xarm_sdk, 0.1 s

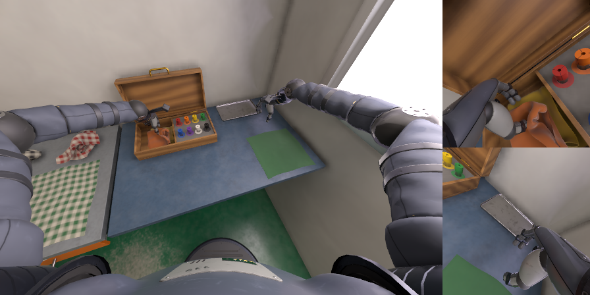R 723 -217 102, 0 0 -100, 91 41 0, 58, tips 15 11 124, 23 83 126, 6 83 125, -10 40 66, -22 40 59. L 678 332 53, 0 0 -100, -95 -32 0, 40, tips 15 -19 124, 23 -74 125, 6 -74 125, -10 -41 64, -21 -39 59. Base. Head 0 52. Camera 126 0 592, 62 0 -78, 0 -100 0
right.set_servo_cartesian([722.7, -216.9, 102.0, 179.9, -0.1, 114.2])
right.set_gripper_position(509)
right.move_thumb(14.9, 10.6, 124.4)
right.move_index(23.4, 83.0, 125.6)
right.move_middle(6.2, 83.2, 125.0)
right.move_ring(-9.7, 39.9, 66.0)
right.move_little(-21.7, 39.5, 59.2)
left.set_servo_cartesian([678.2, 332.2, 52.9, 179.9, 0.0, -71.6])
left.set_gripper_position(351)
left.move_thumb(15.5, -19.3, 124.4)
left.move_index(23.3, -74.2, 125.3)
left.move_middle(6.4, -73.8, 125.3)
left.move_ring(-10.0, -41.0, 64.2)
left.move_little(-21.4, -39.0, 58.9)
base.move(0.0, 0.0, 0.0)
head.move(0.0, 51.6)

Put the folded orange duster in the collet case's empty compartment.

right.set_servo_cartesian([722.5, -217.0, 102.0, 179.9, -0.1, 114.2])
right.set_gripper_position(508)
right.move_thumb(14.8, 10.8, 124.0)
right.move_index(23.4, 83.2, 125.6)
right.move_middle(6.1, 83.3, 124.9)
right.move_little(-21.5, 39.5, 59.3)
left.set_servo_cartesian([680.4, 333.3, 54.7, 179.9, 0.0, -71.5])
left.set_gripper_position(333)
left.move_thumb(15.4, -20.6, 124.4)
left.move_index(23.2, -73.0, 125.7)
left.move_middle(6.3, -73.3, 125.3)
left.move_ring(-10.0, -40.9, 65.5)
left.move_little(-21.0, -39.1, 59.0)
